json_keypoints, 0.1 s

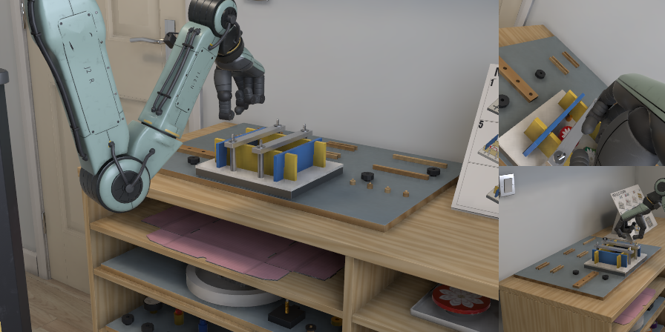R 475 32 153, 3 2 -100, 92 39 4, 12, tips 22 34 128, 23 78 130, 8 52 89, -13 48 79. Base. Camera -442 -1012 495, 64 70 -31, 74 -68 0
{"arm": {"points": [470.8, 30.1, 272.6, 460.3, 26.2, 152.1, 489.5, 38.5, 153.3], "thumb": [22.1, 34.4, 128.4], "index": [23.5, 78.1, 130.2], "middle": [7.5, 52.2, 89.0], "ring": [-13.3, 48.1, 79.3]}, "base": [0.0, 0.0, 0.000]}

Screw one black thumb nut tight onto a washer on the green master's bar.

{"arm": {"points": [470.9, 30.1, 272.2, 459.7, 26.0, 151.7, 489.9, 38.7, 152.9], "thumb": [22.1, 32.4, 131.4], "index": [22.5, 81.1, 134.7], "middle": [7.5, 52.3, 89.2], "ring": [-13.3, 48.2, 79.0]}, "base": [0.1, 0.0, 0.000]}
